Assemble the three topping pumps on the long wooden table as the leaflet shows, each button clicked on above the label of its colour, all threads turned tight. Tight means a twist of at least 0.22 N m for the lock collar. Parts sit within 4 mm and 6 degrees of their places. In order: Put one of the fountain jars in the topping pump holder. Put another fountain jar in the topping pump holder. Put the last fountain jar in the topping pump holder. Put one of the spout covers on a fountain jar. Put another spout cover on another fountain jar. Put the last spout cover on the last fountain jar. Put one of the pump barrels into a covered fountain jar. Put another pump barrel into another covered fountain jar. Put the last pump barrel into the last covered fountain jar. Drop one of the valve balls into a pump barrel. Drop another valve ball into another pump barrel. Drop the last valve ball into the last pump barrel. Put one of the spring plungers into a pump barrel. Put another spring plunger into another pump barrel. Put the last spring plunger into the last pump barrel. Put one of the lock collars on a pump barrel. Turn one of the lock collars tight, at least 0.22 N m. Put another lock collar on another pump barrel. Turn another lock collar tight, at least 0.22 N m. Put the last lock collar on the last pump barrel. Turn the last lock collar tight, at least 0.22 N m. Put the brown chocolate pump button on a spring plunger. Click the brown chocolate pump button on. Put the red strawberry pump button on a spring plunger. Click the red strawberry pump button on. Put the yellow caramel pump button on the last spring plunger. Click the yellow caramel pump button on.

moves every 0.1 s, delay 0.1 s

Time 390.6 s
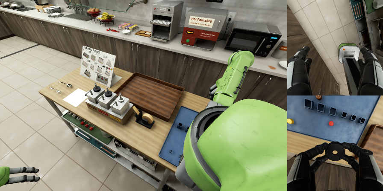C545 R603635377501600501400501508033t519475645i518525645m482525646r482475646e564596314 L372653271500600500582500557126t518574647i518426647m482426647r482574647e429616226 E465545

R435498509499456501500
R436500510499455500500
R438500510499455500500
R439499511499455501500
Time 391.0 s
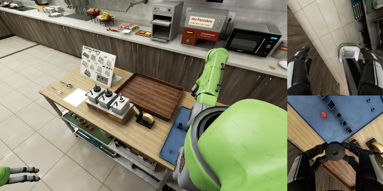C545 R578635381501600500414501449033t519475645i518525645m482525646r482475646e551595312 L372653271500600500582500557126t518574647i518426647m482426647r482574647e429616226 E465545

R440499510500455501500
R441499509500455501500
R441499507500455501500e477498503
R442498506500455501500e477500504
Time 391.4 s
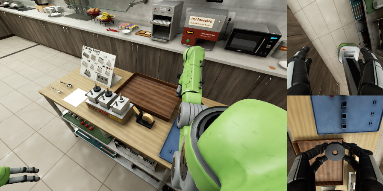C545 R554635386501600500462500408033t519475645i518525645m482525646r482475646e541593312 L372652271500600500582500557126t518574647i518426647m482426647r482574647e429616226 E465545

R441499505500455501500e477502504
R441499504500456500500e477499504
R440499504500456500500e476499505
R440499504500456501500e476498507
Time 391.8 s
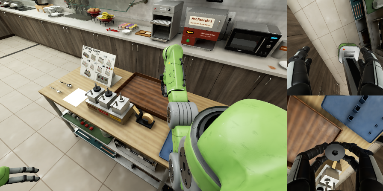C545 R529635388501600500525500403033t519475645i518525645m482525646r482475646e531593314 L372652271500600500582500557126t518574647i518426647m482426647r482574647e429616226 E465545

R439499504500456501500e475497508
R438498504501455501500e474495509
R437499504501456501500e472496511
R437499505500458501500e470497514
